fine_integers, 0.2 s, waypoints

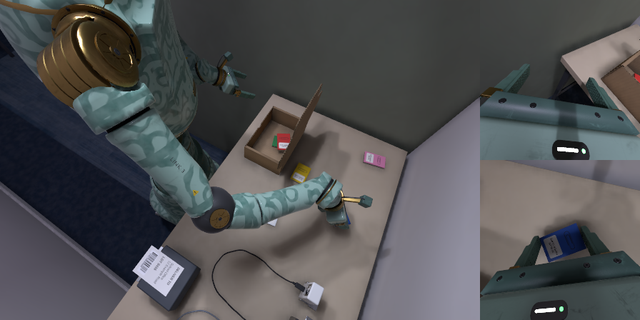R 573 -366 40, 54 -8 -84, -14 -99 0, 78. L 336 183 70, 84 15 -53, 18 -98 1, 110. Base. Camera 227 -551 765, 5 49 -87, 99 -10 1
57305,-36611,4035,29664,-2062,8770,7805,33606,18313,7042,-26647,-2444,-14859,11000,0,0,0

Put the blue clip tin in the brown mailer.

53072,-36826,4386,29395,-2717,8718,6870,33571,18311,7059,-26642,-2446,-14865,11000,1,0,-1
